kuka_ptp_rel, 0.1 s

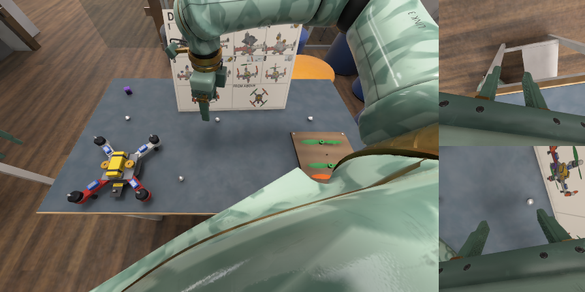R joints 111 41 -96 116 132 -107 58, 440 -157 125, 0 0 -100, 77 -64 0, 81. L joints 80 40 -49 60 110 -133 -83, 610 395 79, 0 0 -100, 61 -80 0, 37. Torso joints 277. Base. Head -29 60. Camera 149 -32 435, 44 -24 -87, -48 -88 0

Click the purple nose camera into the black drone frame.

R: PTP_REL {A1 0.02, A2 0.12, A3 0.02, A4 0.14, A5 -0.01, A6 0.01, A7 0.01}
L: PTP_REL {A1 -0.01, A2 0.09, A3 -0.05, A4 0.28, A5 0.16, A6 -0.10, A7 0.25}
SET_base({forward 0.8, left 7.4, turn_left -1.93})
